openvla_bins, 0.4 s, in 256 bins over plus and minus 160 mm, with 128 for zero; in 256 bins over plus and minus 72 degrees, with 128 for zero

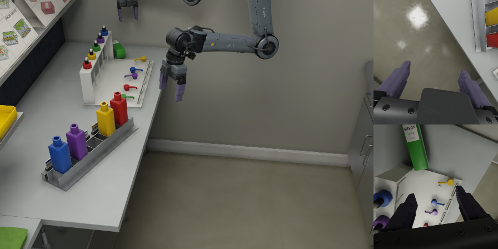R -308 -561 2317, -1 81 58, 92 -21 32, 74. L -61 -123 1650, -15 85 51, -58 -49 65, 94. Base. Camera 1183, 1 -80 -60

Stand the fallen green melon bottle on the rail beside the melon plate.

74 102 159 127 127 128 200 128 128 128 128 128 128 255 128 128 128
